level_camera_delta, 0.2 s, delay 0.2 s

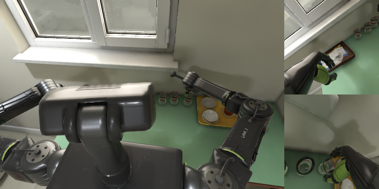R 237 730 707, -5 100 4, 58 0 82, 67, tips 15 6 125, 23 88 125, 6 88 125, -10 40 66, -22 39 60. L -319 639 581, 13 99 -1, -23 2 -97, 21, tips 15 -29 124, 23 -65 126, 7 -65 125, -10 -40 66, -21 -39 60. Base. Camera 819, -3 71 70, 100 5 0

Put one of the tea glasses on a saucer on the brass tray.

R500522499500500500501t500499500i500500500m500500500r500500500l500500499 L500500500500500500499t500501500i500499500m500500500r500500500l500500500 B500500500
